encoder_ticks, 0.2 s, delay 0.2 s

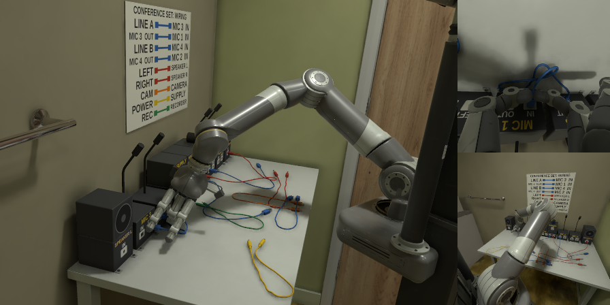R joints -9 53 67 97 -84 60 -48, 453 542 30, 20 29 -94, -65 75 9, 0, tips 0 -14 157, 30 122 159, 0 8 159, -30 122 159. Torso joints 563. Camera -430 1059 574, 74 -60 -30, -61 -79 7
1941,2653,2807,3147,1091,2731,1505,0,0,-14,157,30,122,159,0,8,159,-30,122,159,563

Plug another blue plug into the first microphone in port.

1936,2664,2810,3128,1086,2743,1490,0,0,-4,152,30,110,168,0,-7,150,-30,110,169,562
